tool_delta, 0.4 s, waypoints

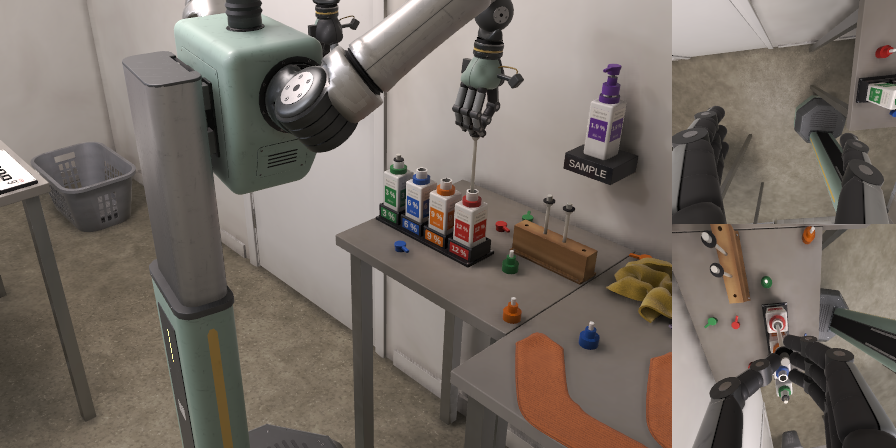R 280 555 1413, -9 99 -6, -77 -11 -63, 8, tips 0 -13 145, 23 9 146, 0 13 147, -23 11 146. L -36 563 1848, 0 100 0, 48 0 -88, 126, tips 0 76 145, 23 -74 147, 0 -74 147, -23 -74 147. Base. Camera 1720, -2 48 88, 100 3 0

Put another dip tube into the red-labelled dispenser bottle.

R500491582500500500492t500502499i500501500m500496498r500499501 L500500500500500500500 B500500500
